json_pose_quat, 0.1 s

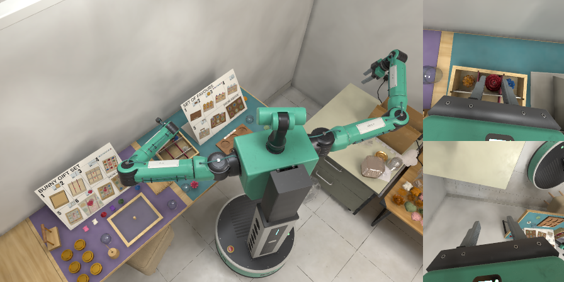R 475 -751 282, 28 37 -89, -79 61 0, 62. L 506 458 82, 43 17 -89, 38 -92 0, 37. Base. Camera -562 411 1630, 53 -11 -84, -24 -97 -2
{"right": {"position": [0.475, -0.751, 0.282], "rotation": [0.212, -0.427, 0.873, 0.106], "gripper": 0.062}, "left": {"position": [0.506, 0.458, 0.082], "rotation": [0.044, -0.953, -0.190, -0.233], "gripper": 0.037}, "base": [0.000, 0.000, 0.000]}

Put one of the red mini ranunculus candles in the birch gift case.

{"right": {"position": [0.475, -0.751, 0.281]}, "left": {"position": [0.498, 0.462, 0.082], "rotation": [0.052, -0.949, -0.210, -0.228], "gripper": 0.027}}
